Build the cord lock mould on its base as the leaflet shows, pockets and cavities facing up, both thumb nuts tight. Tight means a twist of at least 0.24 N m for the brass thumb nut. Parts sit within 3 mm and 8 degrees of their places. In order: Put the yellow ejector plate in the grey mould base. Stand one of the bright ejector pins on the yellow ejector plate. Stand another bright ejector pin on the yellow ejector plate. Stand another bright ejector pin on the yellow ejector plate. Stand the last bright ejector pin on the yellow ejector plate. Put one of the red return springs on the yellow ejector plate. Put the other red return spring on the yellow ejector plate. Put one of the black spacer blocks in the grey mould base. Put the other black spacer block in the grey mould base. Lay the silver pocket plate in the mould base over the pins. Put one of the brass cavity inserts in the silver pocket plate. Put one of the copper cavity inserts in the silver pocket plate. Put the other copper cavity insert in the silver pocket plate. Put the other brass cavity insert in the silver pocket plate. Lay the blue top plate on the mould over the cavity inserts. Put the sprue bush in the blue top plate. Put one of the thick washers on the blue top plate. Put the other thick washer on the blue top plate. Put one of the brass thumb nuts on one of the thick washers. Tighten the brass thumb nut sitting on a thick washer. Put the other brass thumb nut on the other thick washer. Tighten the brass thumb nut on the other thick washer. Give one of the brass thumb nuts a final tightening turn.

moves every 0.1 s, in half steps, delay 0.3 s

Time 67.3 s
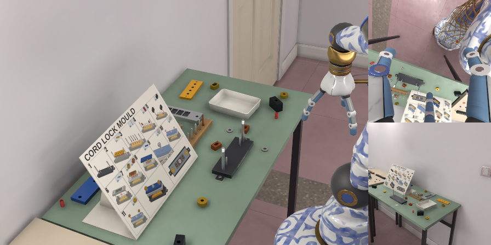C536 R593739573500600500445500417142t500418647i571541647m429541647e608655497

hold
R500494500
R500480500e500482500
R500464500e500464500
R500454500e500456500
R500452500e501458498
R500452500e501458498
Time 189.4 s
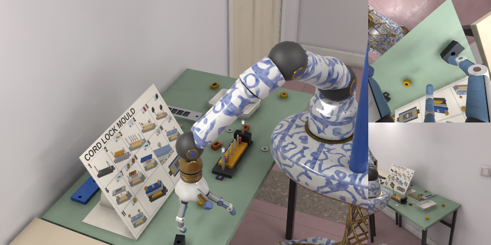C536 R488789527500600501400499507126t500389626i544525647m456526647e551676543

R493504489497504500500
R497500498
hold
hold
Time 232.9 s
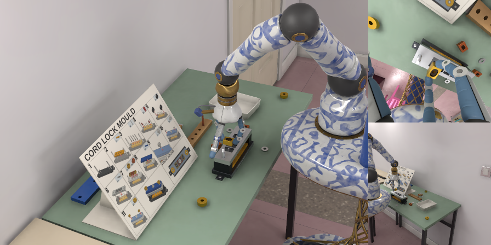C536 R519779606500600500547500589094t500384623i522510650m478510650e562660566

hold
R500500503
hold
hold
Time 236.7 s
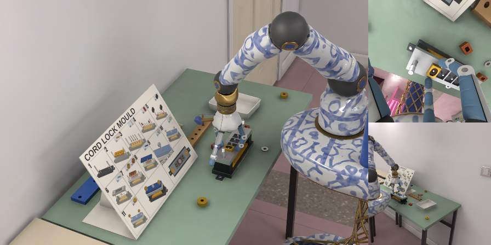C536 R519788608502600501548498588106t500382621i529514649m471514649e555665565

R500500500i497501498m503501498
Rt500499499
Rt500499499i500501498m499502498
R500498500i499500498m501500498
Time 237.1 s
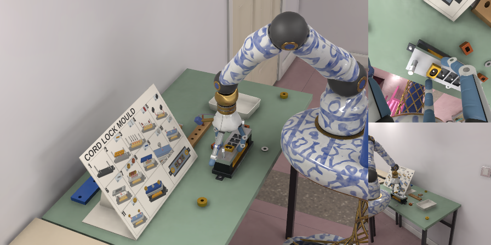C536 R519788608502600501548498588110t500382622i531516649m469517649e555665565

R500490500t500501501
R499480502m501500499
R497468510500490500500
R494462523500476500500t500499500
R490460545500462500500
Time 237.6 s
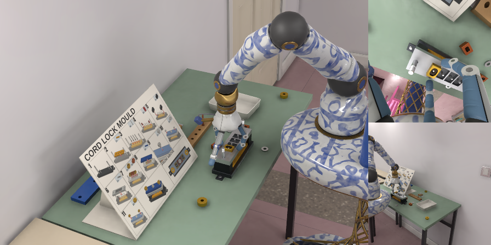C536 R519787608502600501548498588111t500381621i531517647m469518647e555665565

R488464567500450500500
R493470581500444500500
R499478586500440500500e486488560
R509492583500436500500
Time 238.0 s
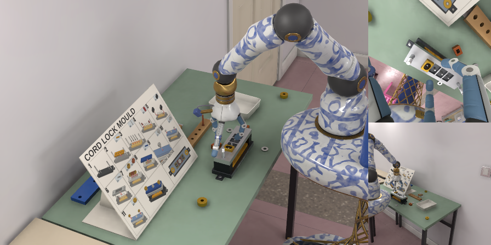C536 R518780613501600501533499594110t500382621i531518647m469518647e558660570

R517504582502434501500
R529518576502436501500
R539526571500434500500
R545534563500434500500
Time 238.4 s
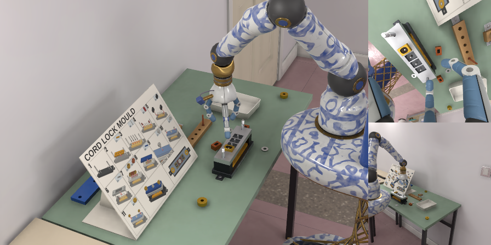C536 R518775630501600501488499599110t500382621i531518647m469518647e555657583

R550542557500438500500
R556548546501442498500
R556550539501446498500
R551546529500458500500
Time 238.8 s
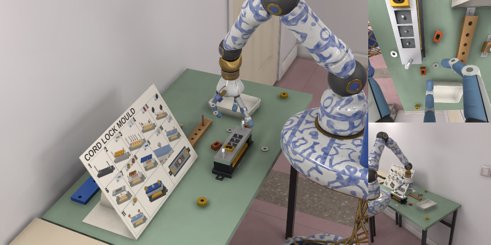C536 R525781645500600500443499582110t500382621i531518647m469518647e554656600

R542538520500470500500
R530528513500480500500
R518516506500490500500
R510506503500496500500
